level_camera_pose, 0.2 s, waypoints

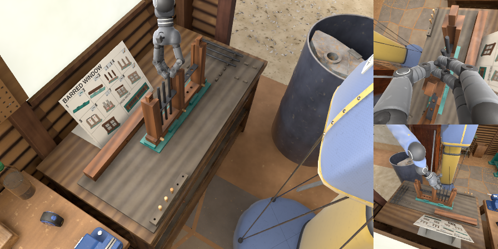R -66 898 849, 6 84 -54, -92 25 28, 0, tips 0 -10 176, 15 13 179, -15 0 174. Base. Camera 1239, 0 83 56, 100 0 0
R484724462506584446408525528000t500500500i500500500m500500500 B500500500

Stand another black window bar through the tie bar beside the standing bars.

R484725462t500517492i500472485m500493497
